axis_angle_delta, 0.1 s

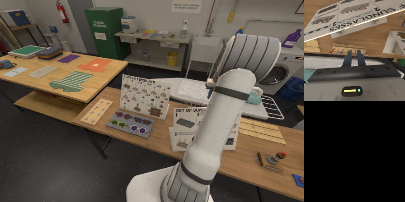R 465 -363 1133, 0 0 -100, 38 92 0, 16. Base. Head -13 44. Camera 4 132 1636, 70 -16 -69, -22 -97 0

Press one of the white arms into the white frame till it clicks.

position: 3.9 0.4 -3.1; rotation: -0.04 -0.16 -0.99 3.0
base: 0.0 0.0 0.0
